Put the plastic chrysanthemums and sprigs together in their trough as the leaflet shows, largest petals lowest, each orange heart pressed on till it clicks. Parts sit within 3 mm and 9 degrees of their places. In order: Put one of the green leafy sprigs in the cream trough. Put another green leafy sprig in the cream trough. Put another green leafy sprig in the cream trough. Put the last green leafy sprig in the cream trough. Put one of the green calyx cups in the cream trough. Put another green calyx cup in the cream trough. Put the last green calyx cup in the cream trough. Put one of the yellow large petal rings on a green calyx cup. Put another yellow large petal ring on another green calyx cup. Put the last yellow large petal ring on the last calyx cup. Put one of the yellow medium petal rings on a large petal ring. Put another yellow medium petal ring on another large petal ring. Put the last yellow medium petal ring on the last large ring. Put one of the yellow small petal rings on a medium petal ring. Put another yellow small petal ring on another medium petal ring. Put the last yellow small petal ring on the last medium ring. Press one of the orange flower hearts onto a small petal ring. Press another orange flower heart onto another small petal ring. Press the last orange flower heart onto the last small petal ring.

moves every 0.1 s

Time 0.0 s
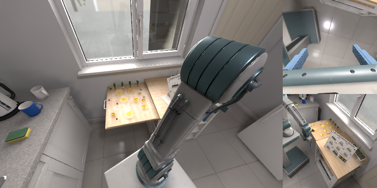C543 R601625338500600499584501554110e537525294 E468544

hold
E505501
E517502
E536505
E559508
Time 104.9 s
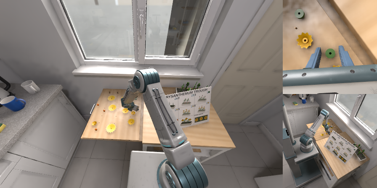C545 R489699396525588540584500446043e508571342 E503546

R500500500500500500460
R500500500500500500460
R500500500500500500475
hold
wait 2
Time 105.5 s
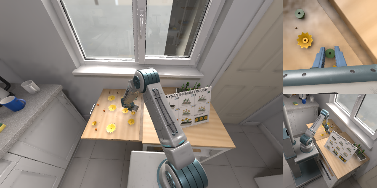C545 R489699396525588540584500446022e508571342 E503546

R501490500
R503479500
R512469502500501500500
R523465504500503500500
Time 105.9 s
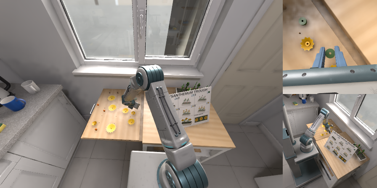C545 R492689397526588540584500446022e512565339 E503546

R540465508500504500500
R553468511500505500500e537475492
R561473513500506500500e540479493
R563476513499507500500
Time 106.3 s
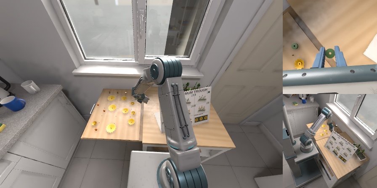C545 R514676402529588538580500440022e525555335 E503546

R563478512499507500500
R563479512500506500500
R564479513500506500500
R564480513500507500500e535493493
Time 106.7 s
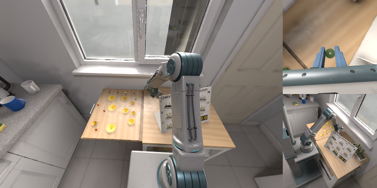C545 R541667407532588535574500432022e540549332 E503546

R564480513500507500500e535495494
R564481513500506500500e533497494
R564480512500506499500e532498493
R564481511500506499500
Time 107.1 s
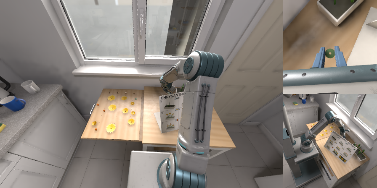C545 R567659413535588531567500426022e554547329 E503546

R564481510500506500500
R565481509501506500500
R565481508501506500500
R565482507500505500500
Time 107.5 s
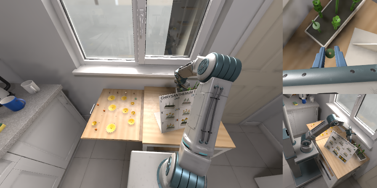C545 R591652416537588529561500421022e566548327 E503546

R565483507500505499500e533510497
R565484508500506499500
R566485509500506500500
R566488511501505500500
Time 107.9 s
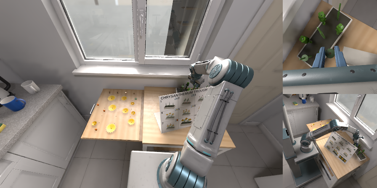C545 R622645420540588525553500415022e580554327 E503546

R565493514501505499500
R562496517501505499500
R554500518500504499500
R544502517500503499500
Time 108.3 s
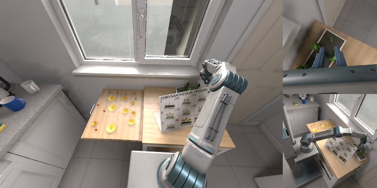C545 R645644426541588523548500412022e590569332 E503546

R532502513
R521501510501501499500
R511500506
hold
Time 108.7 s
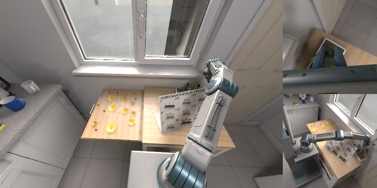C545 R655645430542588522546500411022e593581337 E503546

hold
hold
R499504499
R499509498
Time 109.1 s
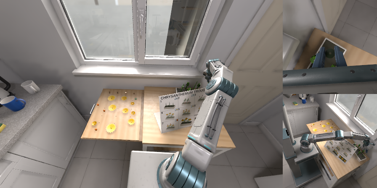C545 R655646430543588522546500411022e593581337 E503546

R500511498
R500509500
R500506500
hold
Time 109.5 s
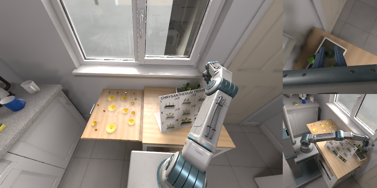C545 R655649430543588522547500411022e594582337 E503546

hold
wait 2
R500502500
R501505500
R501506501
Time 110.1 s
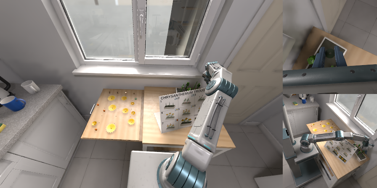C545 R655650430542588522546500411022e594582338 E503546

R501505501
R502504501
R502504501
R502503501
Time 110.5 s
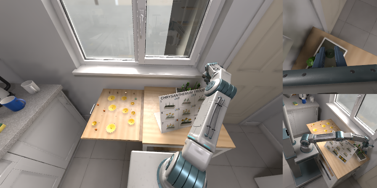C545 R656652430542588522546500411022e594584338 E503546

hold
R500501500
R500503500
R500505500
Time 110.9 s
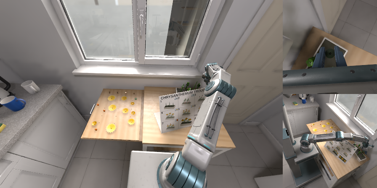C545 R656653431542588522546500411022e594584338 E503546

R500506500
R500505500
R500505500
R500505500
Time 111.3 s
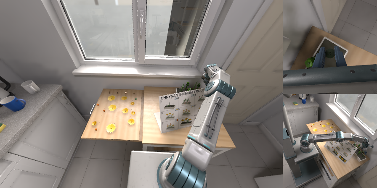C545 R656655431543588522547500411022e594585339 E503546

R500506500e503504500
R500506500e503504500
R501506500e502504500
R500506500e501503501
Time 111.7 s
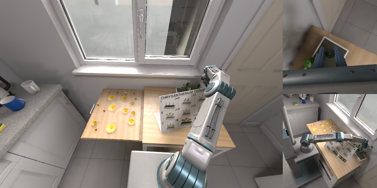C545 R656657431542588522546500411022e595586339 E503546

R500507500e501503501
R500506500
R500506500
R500506500
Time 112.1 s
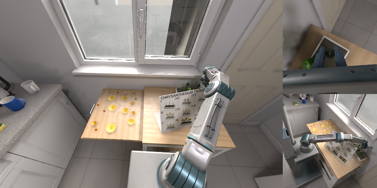C545 R656660431542588522546500411022e595587339 E503546

R500506500
R500506500
R500506500
R500506500
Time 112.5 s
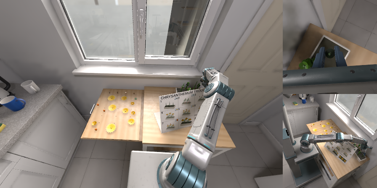C545 R656663430542588522546500411022e596588339 E503546

R500505500500500500513
R500503500
hold
R500500500
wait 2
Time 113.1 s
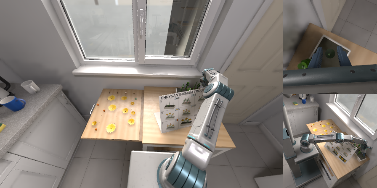C545 R656664431542588522546500411035e596589339 E503546

R500490500
R500478500
R500464500
R499456497
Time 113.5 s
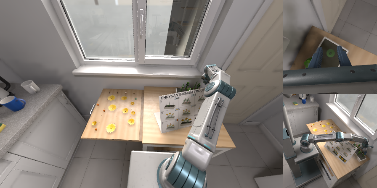C545 R656653431542588522547500411035e595586339 E503546

R498454486500499500500
R496458473499498500507
R494464456499496501500e503443458
R491470446499495502500e502440447
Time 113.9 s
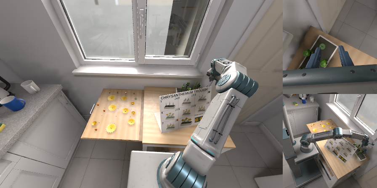C545 R654637417541588524550500414042e595567327 E503546

R488474438499494502500
R484478438499493502500
R477484440499493502500
R469488443499492502500
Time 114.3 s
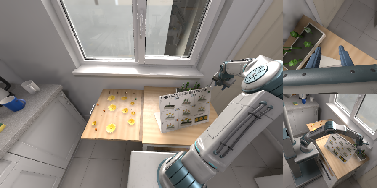C545 R646628392537589527559500419042e590545305 E503546

R458493449498492502500
R449497456498491502500
R442501466498491502500e466475469
R439504472498491502500e466480474
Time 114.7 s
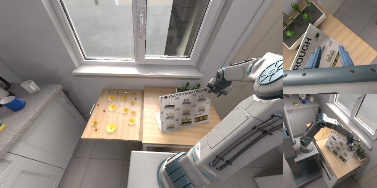C545 R625627375532590530569500427042e576531289 E503546

R436507477498492502500e465484480
R434508481498492502500
R433508483498492502500
R433508485498491502500
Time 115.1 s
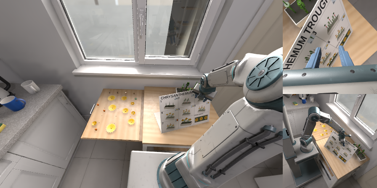C545 R598630366527591531577499436042e560525281 E503546

R433508486498491502500
R434507486498491502500
R434507486498492502500
R433507486498492502500
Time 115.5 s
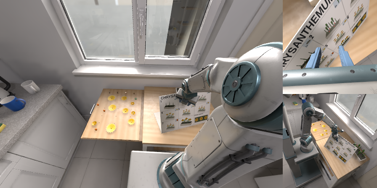C545 R570633360521592532584499445042e545522275 E503546

R433507486498492502500
R433507487498491502500
R433508492497491502500
R433510498497491502500
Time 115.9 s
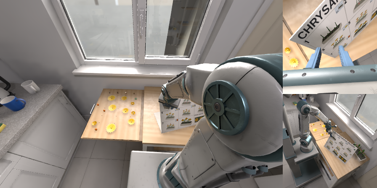C545 R543635355516594531590499456042e536522270 E503546

R438514507498491502500
R443516516498490502500
R448518529499490502500
R453522540499490501500
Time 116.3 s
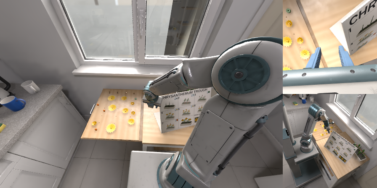C545 R519642363510595531595500469042e550525289 E503546

R458526547499490501500
R464527552499491501500
R470526554500491501500
R472526556500491501500
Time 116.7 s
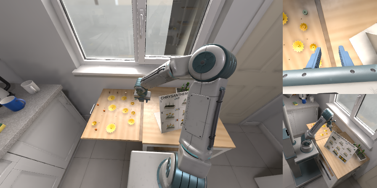C545 R504654384506595530598500482042e553539319 E503546

R474527557500491500500
R476527558500491500500
R477528557501491501500e491548544
R478529557501492501500e490551540
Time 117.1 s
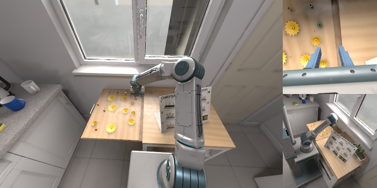C545 R494666407502596530600500494042e550558340 E503546

R480532555500492501500e487553536
R480534553500492500500e483555532
R485535542501494500500e484549525
R490536529501496501500
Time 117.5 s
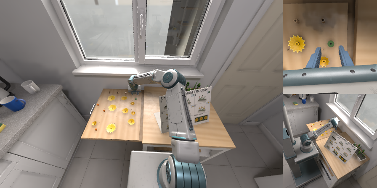C545 R486682426500596529600499503042e543581353 E503546

R496531515
R500524507
R501513503
hold
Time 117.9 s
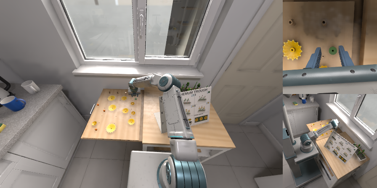C545 R485691429499596529600500504042e540590357 E503546

hold
hold
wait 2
R501499500
hold
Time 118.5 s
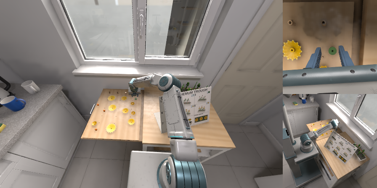C545 R486691429499596529600500504042e540590357 E503546

hold
hold
R503503498
R505506496
R505510497
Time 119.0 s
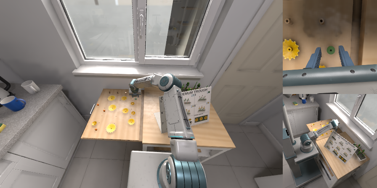C545 R487692428499596529600500504042e541589357 E503546

R502513498
R500516499
R500515500
R501510500
